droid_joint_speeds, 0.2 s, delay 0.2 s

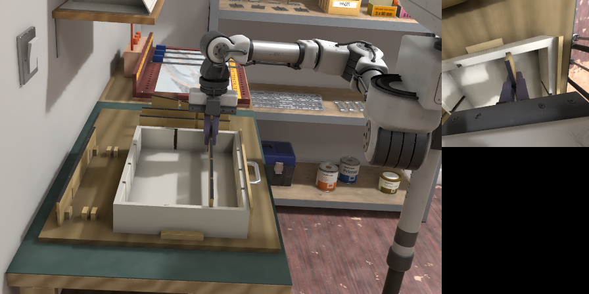R joints 95 96 -82 114 -79 94 -73, 592 -262 73, 0 3 -100, -100 -6 0, 6. Torso joints 608. Base. Camera 554 954 602, 1 -91 -41, -100 -4 7

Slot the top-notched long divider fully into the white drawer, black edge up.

[0.00, -0.01, -0.01, 0.00, -0.01, -0.01, 0.00, 1.00, 0.000, 0.000, 0.000, 0.00]
